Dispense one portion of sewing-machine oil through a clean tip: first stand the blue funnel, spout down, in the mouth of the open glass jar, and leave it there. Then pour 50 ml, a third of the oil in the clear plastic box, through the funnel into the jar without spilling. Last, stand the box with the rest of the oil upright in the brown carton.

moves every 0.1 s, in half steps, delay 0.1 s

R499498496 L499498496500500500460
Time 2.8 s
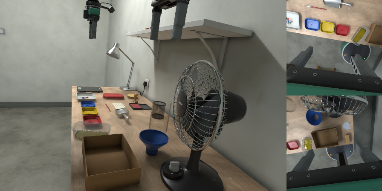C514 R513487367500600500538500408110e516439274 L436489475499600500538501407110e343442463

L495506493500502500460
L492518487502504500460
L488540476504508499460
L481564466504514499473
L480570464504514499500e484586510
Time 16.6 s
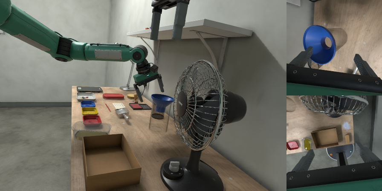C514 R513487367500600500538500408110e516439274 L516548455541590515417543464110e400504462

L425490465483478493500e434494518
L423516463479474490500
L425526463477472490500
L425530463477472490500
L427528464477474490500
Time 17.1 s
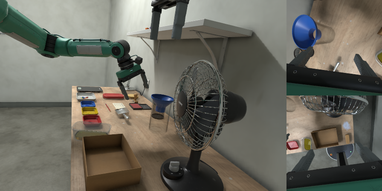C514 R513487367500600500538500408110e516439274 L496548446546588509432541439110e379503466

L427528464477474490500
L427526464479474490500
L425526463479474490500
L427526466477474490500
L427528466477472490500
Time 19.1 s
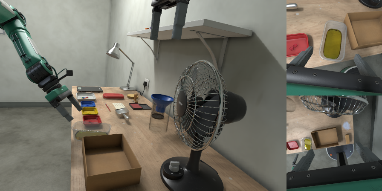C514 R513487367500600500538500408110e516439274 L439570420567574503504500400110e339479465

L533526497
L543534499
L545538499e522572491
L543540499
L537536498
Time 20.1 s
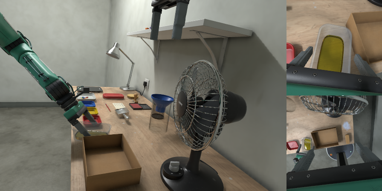C514 R513487367500600500538500408110e516439274 L456587420567574503504500400110e346506460

hold
hold
L498498498500502500460
L498498498500502500460
L498498498500500500460
L498498498500500500490
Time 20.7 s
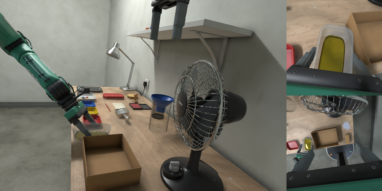C514 R513487367500600500538500408110e516439274 L456587421567574502504500400090e346506461

L498498498500500500490
L498498498500500500490
L500492498
L500482500502500500500
L504462503504500503500
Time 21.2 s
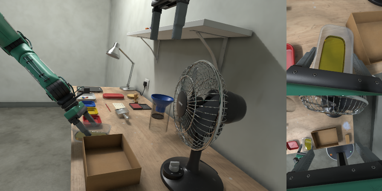C514 R513487367500600500538500408110e516439274 L456586421567574502504500400090e346506461

L507440505504502503500
L511422510504502503500
L514408512506502503500
L516402511506504503500
L516400511505504505500
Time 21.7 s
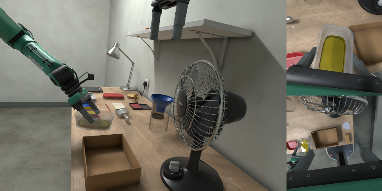C514 R513487367500600500538500408110e516439274 L460567424564576504502504400090e348494465

L516400513505504505500
L516402515506504503500
L525406520506504503500
L539416531507504505500
L554434543509504506500
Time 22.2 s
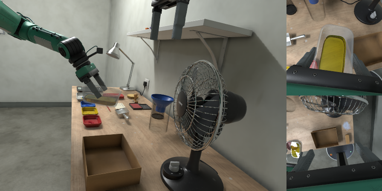C514 R513487367500600500538500408110e516439274 L464543428561579506498508400090e349486467

L566460554509504506500
L573476561509504506500e564538503
L573486561509504506500e569534501
L573488561509504506500e573534498
L573490561507504505500e574532496
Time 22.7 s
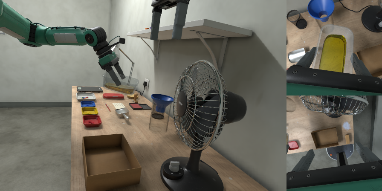C514 R513488367500600500538500408110e516439274 L485533446555583510492516402090e368496468

L575490563509504506500e580526493
L575490561509504506500e576520492
L573490561509504506500
L569490560509504506500
L562490553510504504500
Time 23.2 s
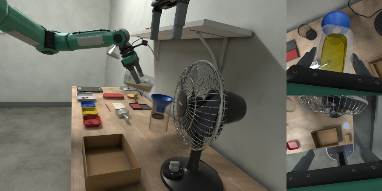C514 R513487367500600500538500408110e516439274 L503532462550586512487522403090e385500467

L552492543508502503500
L538492531
L523492518504500501500
L509496510
L502496502
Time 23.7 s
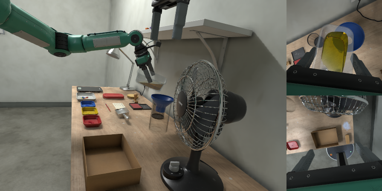C514 R513487367500600500538500408110e516439274 L517531473547587515484526405090e399500464

hold
hold
hold
hold
hold
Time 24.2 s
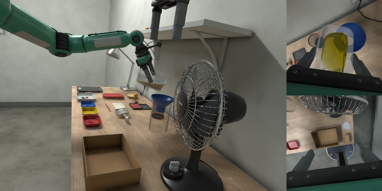C514 R513487367500600500538500408110e516439274 L517531474547587516484526405090e399500464

hold
hold
hold
hold
hold
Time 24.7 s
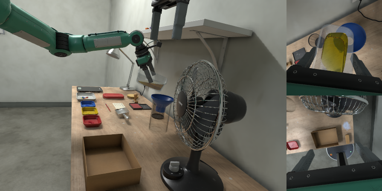C514 R513487367500600500538500408110e516439274 L517531474547587516484526405090e399500464

hold
hold
L498494498504500503500
L499492496509500506500
L501490494513500508500
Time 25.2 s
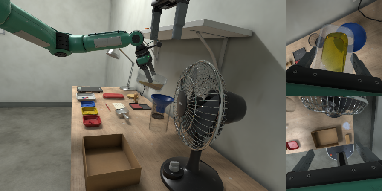C514 R513487367500600500538500408110e516439274 L517531474546587517483528405090e401500464

L501490494516500511500
L501488494516500511500
L499490492514500511500
L499490494514500511500
L501492494513500510500
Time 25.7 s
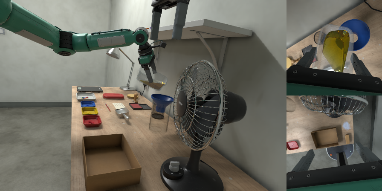C514 R513487367500600500538500408110e516439274 L518529473538588529480538410090e405498463

L501492494511500508500
L501492494511500506500
L499494494509500506500
L499494496507500505500
L501494496506500503500
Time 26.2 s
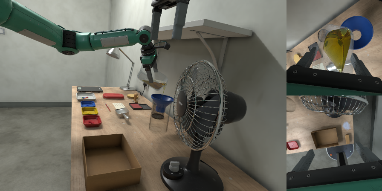C514 R513487367500600500538500408110e516439274 L518528472531587538477545414090e410497461

L501494496506500503500
L499496496
L499496496502500500500
hold
hold
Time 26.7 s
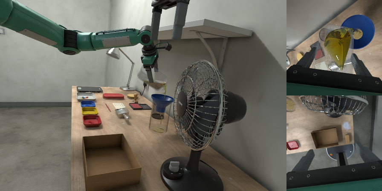C514 R513487367500600500538500408110e516439274 L518528472529587541476548416090e412496461

hold
hold
hold
hold
hold
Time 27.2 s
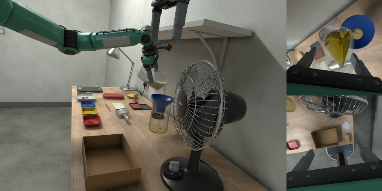C514 R513487367500600500538500408110e516439274 L518528472529587541476548416090e412496461

hold
hold
hold
hold
hold
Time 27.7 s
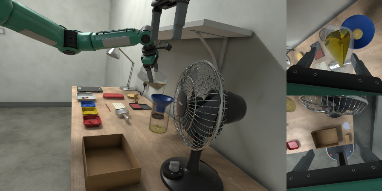C514 R513487367500600500538500408110e516439274 L518528472529587541476548416090e412496461

hold
hold
hold
hold
hold
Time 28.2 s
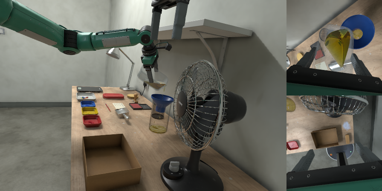C514 R513487367500600500538500408110e516439274 L518528472529587541476548416090e412496461

hold
hold
hold
hold
hold
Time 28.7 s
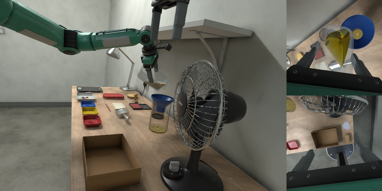C514 R513487367500600500538500408110e516439274 L518528472529587541476548416090e412496461

L496498497496500497500
L496500497489500492500
L496502501480500485500
L493506503475500482500
L493506503473500479500e464512508
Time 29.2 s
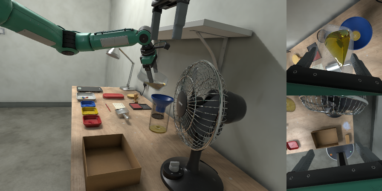C514 R513487367500600500538500408110e516439274 L518529473536588531479540411090e406498462

L493506503473500477500
L496506499471500477500
L496510497471502479500
L497512493473502479500
L495510483475504480500
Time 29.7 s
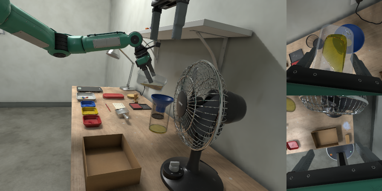C514 R513487367500600500538500408110e516439274 L517532473552585509484520403090e397502464

L482508452482514487500
L470504422492524497500
L467502403498528502500
L466502401499530504500e486500502
L464502401501532504500e489498502
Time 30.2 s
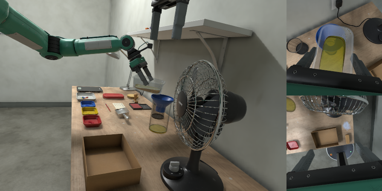C514 R513487367500600500538500408110e516439274 L511535456558580488468508406090e387505465

L465504403502530502500e496504499
L463506403500530502500e496508497
L463506403500532502500e501508496
L463510403500530502500
L463518403500530502500
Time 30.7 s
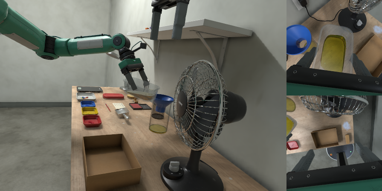C514 R513487367500600500538500408110e516439274 L503536433552581473445508417090e384506465

L465526405498530502500
L466532409494528501500
L466538411494526501500
L467542416494526501500
L469548420492526499500
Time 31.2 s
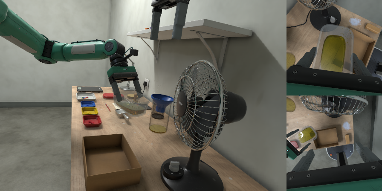C514 R513487367500600500538500408110e516439274 L494545407541581458424505435090e385512462

L470552422490524498500
L470550426490522498500
L471550428492522499500
L476542439494520499500
L480532452494514499500
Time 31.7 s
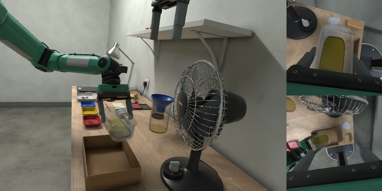C514 R513487367500600500538500408110e516439274 L486559386531576443411501454090e385521457

L487520467496508499500
L491512480498506500500
L494504489
hold
hold
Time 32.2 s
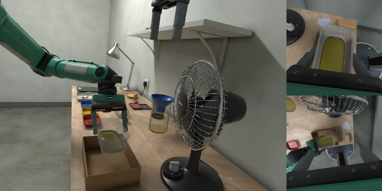C514 R513487367500600500538500408110e516439274 L483565379526574438408500461090e386525454

hold
L500510498
L500524498
L498540498
L498550500500500500500
